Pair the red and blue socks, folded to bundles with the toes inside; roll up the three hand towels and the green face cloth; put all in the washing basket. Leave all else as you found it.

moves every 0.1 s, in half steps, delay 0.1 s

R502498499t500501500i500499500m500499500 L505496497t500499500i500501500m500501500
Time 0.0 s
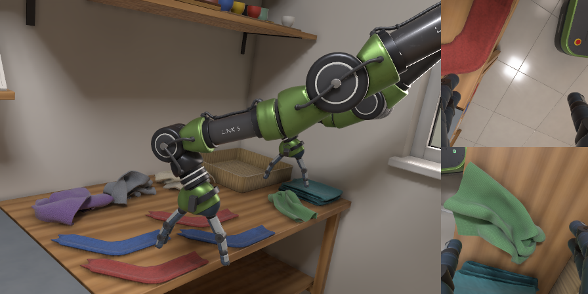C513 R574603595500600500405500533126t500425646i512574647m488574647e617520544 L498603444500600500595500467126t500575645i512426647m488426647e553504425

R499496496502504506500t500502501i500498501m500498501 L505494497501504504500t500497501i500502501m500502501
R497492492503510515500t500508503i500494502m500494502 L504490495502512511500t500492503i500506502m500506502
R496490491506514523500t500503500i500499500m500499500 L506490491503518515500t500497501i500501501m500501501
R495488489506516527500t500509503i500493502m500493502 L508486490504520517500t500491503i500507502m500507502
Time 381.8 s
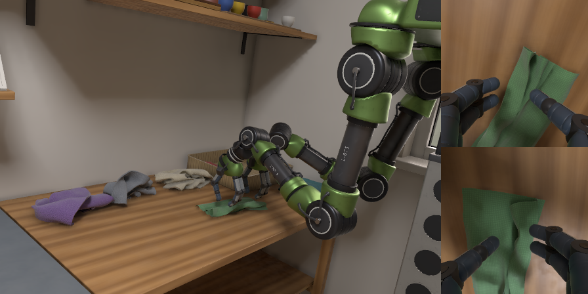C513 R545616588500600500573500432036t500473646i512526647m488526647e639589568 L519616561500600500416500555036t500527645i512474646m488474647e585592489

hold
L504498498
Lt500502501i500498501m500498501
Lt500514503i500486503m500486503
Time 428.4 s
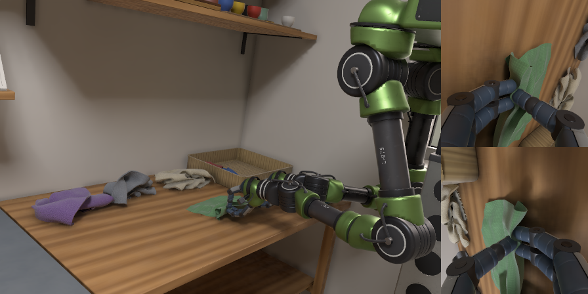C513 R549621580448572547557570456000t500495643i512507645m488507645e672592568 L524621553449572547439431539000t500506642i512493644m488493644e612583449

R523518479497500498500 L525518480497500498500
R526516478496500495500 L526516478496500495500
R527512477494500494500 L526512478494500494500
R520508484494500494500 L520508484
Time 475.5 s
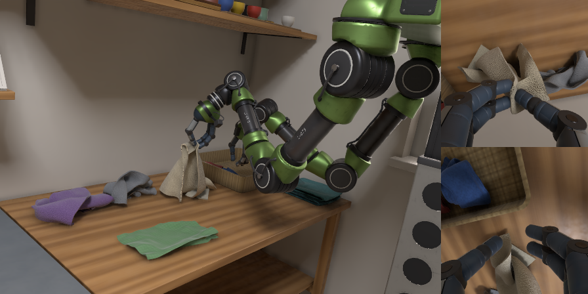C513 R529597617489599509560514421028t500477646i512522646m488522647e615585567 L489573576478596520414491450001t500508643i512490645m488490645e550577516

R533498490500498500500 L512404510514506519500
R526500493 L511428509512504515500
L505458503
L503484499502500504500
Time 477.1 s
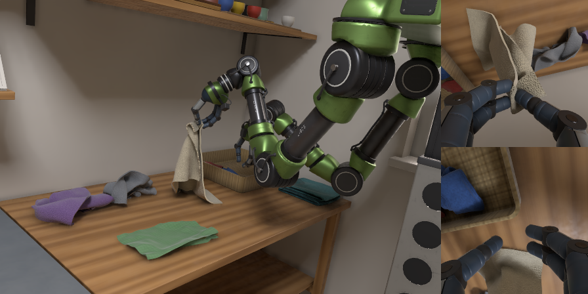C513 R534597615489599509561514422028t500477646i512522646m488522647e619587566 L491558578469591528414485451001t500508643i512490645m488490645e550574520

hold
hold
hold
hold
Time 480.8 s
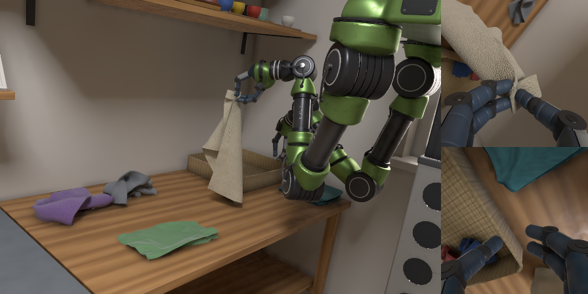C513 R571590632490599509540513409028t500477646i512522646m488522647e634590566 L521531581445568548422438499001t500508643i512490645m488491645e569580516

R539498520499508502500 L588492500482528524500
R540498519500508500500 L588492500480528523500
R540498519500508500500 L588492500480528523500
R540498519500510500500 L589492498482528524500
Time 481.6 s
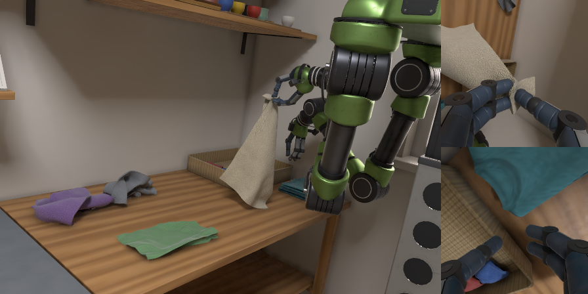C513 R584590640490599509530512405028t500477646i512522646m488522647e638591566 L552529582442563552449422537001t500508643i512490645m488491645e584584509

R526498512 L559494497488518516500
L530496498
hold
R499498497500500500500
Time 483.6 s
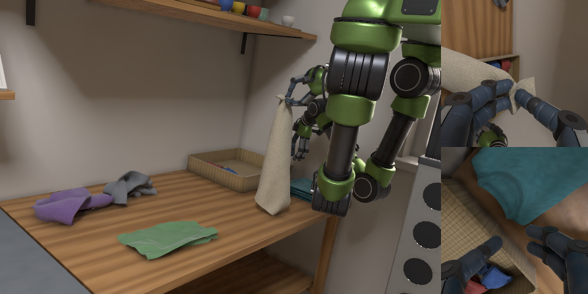C513 R589590642490599509527512404028t500477646i512522646m488522647e639591566 L562528582442562553460422547001t500508643i512490645m488491645e589584507

hold
hold
hold
L517512492498502503500
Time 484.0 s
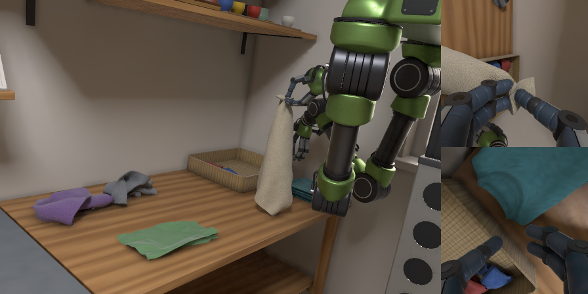C513 R589590642490599509527512404028t500477646i512522646m488522647e639591566 L562528582442562553460422547001t500508643i512490645m488491645e589584507

L530524486495504504500
L537534483495506504500
L529536485495506504500
L508540491494504501500
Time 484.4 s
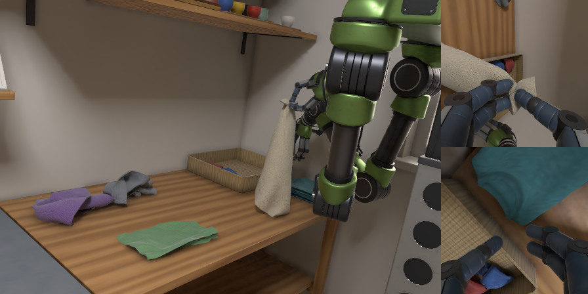C513 R589590642490599509527512404028t500477646i512522646m488522647e639591566 L566531581442562553462422550001t500508643i512490645m488491645e589586503

L488542497493502496500
R499500497 L466546502493500493500
R497500493 L452550505492500490500
R497500486500496500500 L442556505490500489500
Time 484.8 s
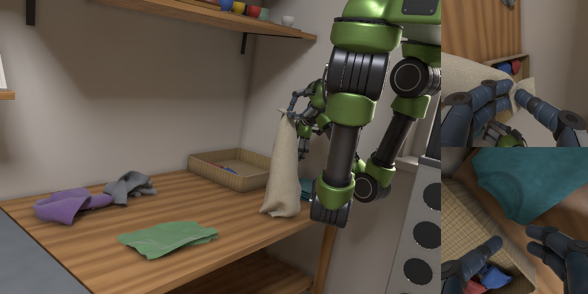C513 R589590642490599509527512404028t500477646i512522646m488522647e639591566 L564540581444565551462425554001t500508643i512490645m488491645e586588497

R495500478500492500500 L436560507491500487500
R495502471501490498500 L432566506490498486500
R493504467501490498500 L428568509490498486500
R493504467501490498500 L426568507490498486500
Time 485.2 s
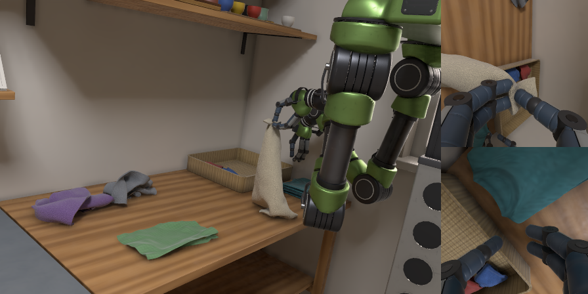C513 R588591638490599509531512406028t500477646i512522646m488522647e640591564 L553551582448572546456431558001t500508643i512490645m488491645e580590493

R493504467500488500500 L426568507491498485500
R493504467502488501500 L425568509491498487500
R493504467502488501500 L427568510491498487500
R490502467501488498500 L425570509490498486500
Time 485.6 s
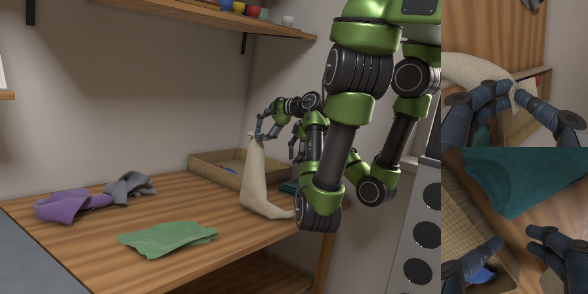C513 R586592633490599509538512408028t500477646i512522646m488522647e642592561 L540564584454579541450439561000t500508642i512490645m488491645e576591489

R490502467501488498500 L426570507490498486500
R491504466501490498500 L425568509490498486500t500486493
R490504463500490500500 L428568509490498486500
R490506460500490500500 L430566510491496485500
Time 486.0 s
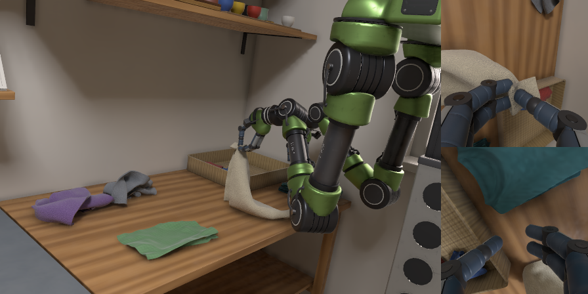C513 R585592628490599509543513411028t500477646i512522646m488522647e645592558 L528575586460584536445446564000t500508642i512490645m488491645e572591488

R488506456500490500500 L430566510491494485500
R484508454501490498500 L429564511491494485500
R484508451501490498500 L429564511490494486500
R482508450501490498500 L430564510490494486500
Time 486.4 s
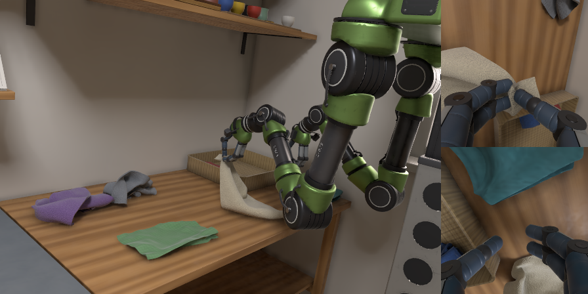C513 R582594620490599509549513414028t500477646i512522646m488522647e647593554 L515588588468590529438457565000t500507642i512489646m488490645e569590491

R483508449502490501500 L430564510490494486500
R483508449502490501500 L430564510489494484500
R485508450500490500500 L430564510489492484500m500512495
R485508450500490500500 L430564512489492484500
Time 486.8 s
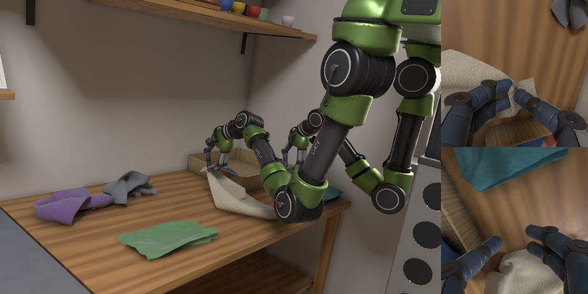C513 R579595612490599510554514417028t500477646i512522646m488522647e651593551 L502600590476595521432468566000t500507642i512489646m488490645e564588495

R484510451500490500500 L430562512490494486500
R484508451500490500500 L431562511490494486500i500514494
R484508451501492498500 L432560509490494486500
R484508451501492498500 L438554508491494487500
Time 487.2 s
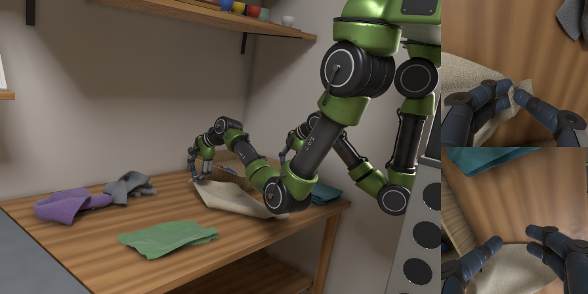C513 R576597604490599509559514420028t500477646i512522646m488522647e654592550 L490611592484598514427479564000t500507642i512489646m488490645e557585502

R483508453500494500500 L441548507493494488500t500486493
R481506455500494500500 L446544506494494491500
R484506459500494500500 L451540506494494491500
R490504472 L467526503
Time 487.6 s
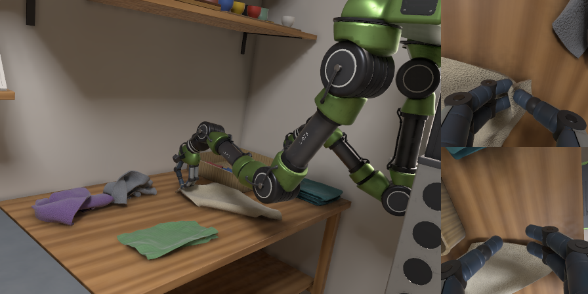C513 R572599596490599509562514423028t500477646i512522646m488522647e656592550 L480620594491599509423487563000t500507642i512489646m488490645e549581508

R495502485 L483512501
hold
hold
hold
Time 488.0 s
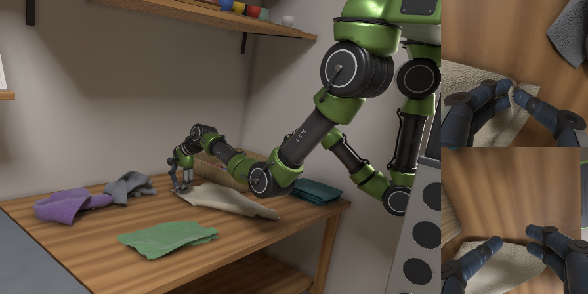C513 R571599593490599509563514424028t500477646i512522646m488522647e657592550 L477623594493599507422490562000t500507642i512489646m488490645e546578510

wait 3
L500498500
hold
hold
L500500500
hold
hold
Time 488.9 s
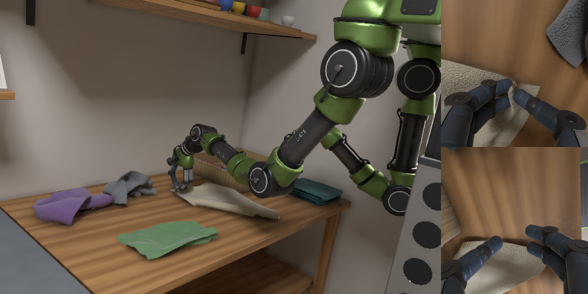C513 R571599593490599509563513424028t500477646i512522646m488522647e657592550 L476623594493599507422490562000t500507642i512489646m488490645e546578510

hold
R495496508 L506470490502498504500
R490494520 L511444483506496506500
R484492528 L513424475507494507500
R483490530 L515420474509494508500
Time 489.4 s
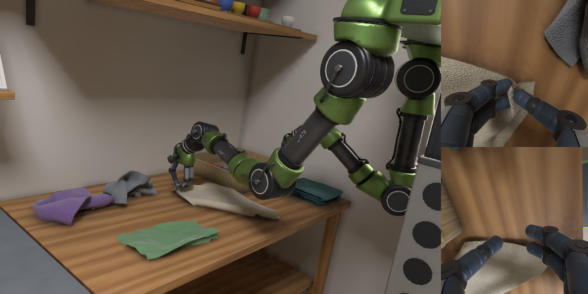C513 R570599595490599509563513424028t500477646i512522646m488522647e655592550 L477619594491599509422487561000t500507642i512489646m488490645e547579509

R482492531 L515418474509494508500
R482492531 L516420472507494507500
R482492531 L516420472507494507500
R482492529t500498500i500502500m500502500 L519420470507494507500
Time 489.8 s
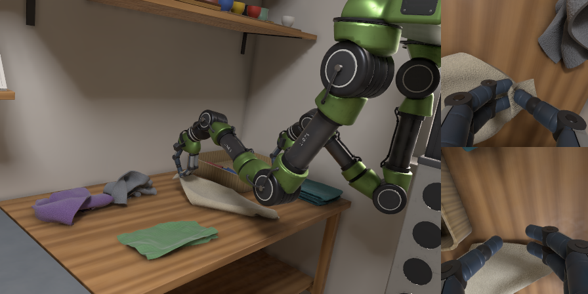C513 R567598600490599509563513424028t500477646i512522646m488522647e650593552 L479605589486598514420480557000t500507642i512489646m488490645e550582506

R482492529497500505500 L526420467510494511500
R482492529492500509500t500497500i500504500m500503500 L533420464511496512500
R482492529490500512500 L538422460513498513500
R482492529490500512500t500496500i500504500m500504500 L541422458515498514500
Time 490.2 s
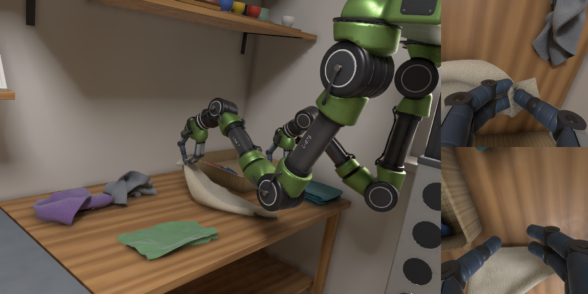C513 R564597605489599508563513424031t500475646i512523646m488523647e645592555 L482593585480596518420474553000t500507642i512489646m488490645e553584502

R480492528488500511500t500497500m500503500 L542422456514498516500
R480494528488500511500t500496500i500503500m500504500 L542422456514496516500
R481492526488500511500 L544422457515498514500
R481494526488500511500t500497500i500504500m500504500 L544424457515498514500
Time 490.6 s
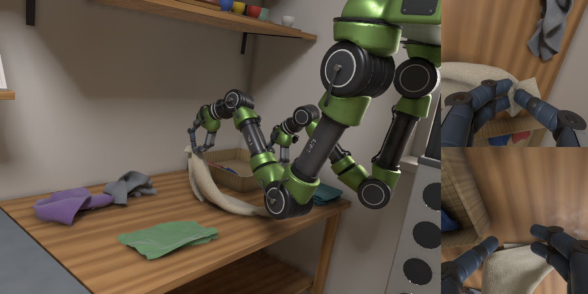C513 R560596610482598500562512423038t500472646i512527647m488527647e641592558 L489580578472592526422462550000t500507642i512490646m488490645e558587497

R481492526487500513500i500503500 L542424456515498514500
R481494526488500511500 L540428459513498513500
R488494519492500509500 L530448472508498510500
hold
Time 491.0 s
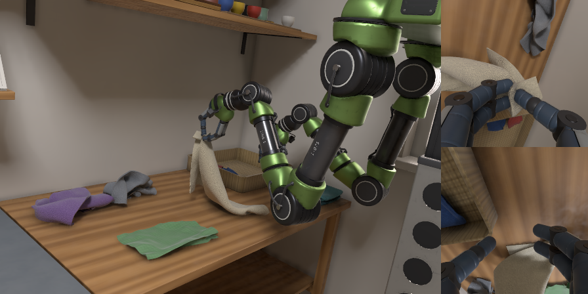C513 R557595614475597493562510422045t500469646i512531647m488531647e638591562 L496566571463587533425451545000t500507642i512490646m488490645e562589493

hold
hold
hold
L501498498
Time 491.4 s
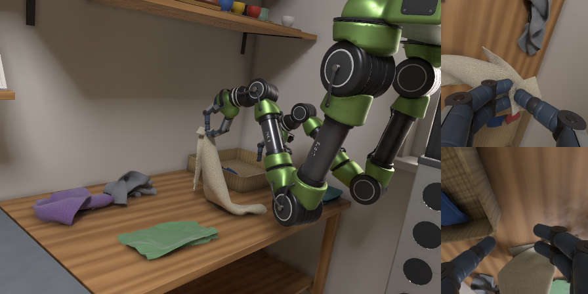C513 R555594616472596490561510422045t500468646i512531647m488531647e637591563 L499562568460585535426448543000t500507642i512490646m488490645e562589493

hold
hold
hold
hold
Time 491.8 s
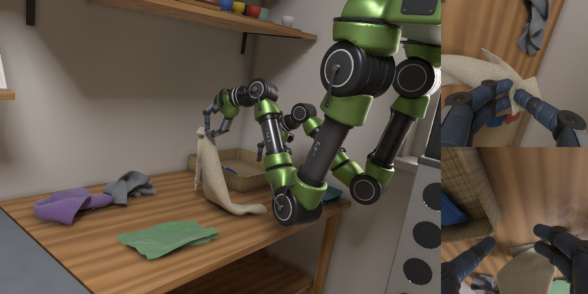C513 R555594616472596490561510422045t500468646i512531647m488531647e637591563 L499562568460585535426448543000t500507642i512490646m488490645e562589493

hold
hold
hold
hold
hold
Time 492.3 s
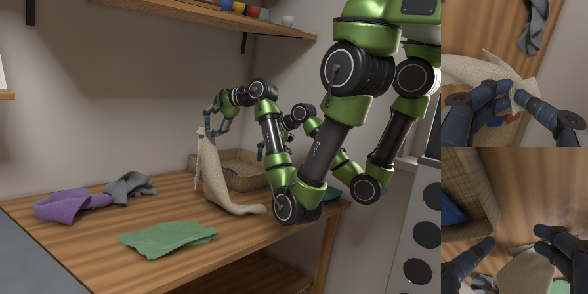C513 R555594616472596490561510422045t500468646i512531647m488531647e637591563 L499562568460585535426448543000t500507642i512490646m488490645e562589493

hold
L486516503501498498500
L473532509500498496500
L467548510500496493500
L474552507500496493500
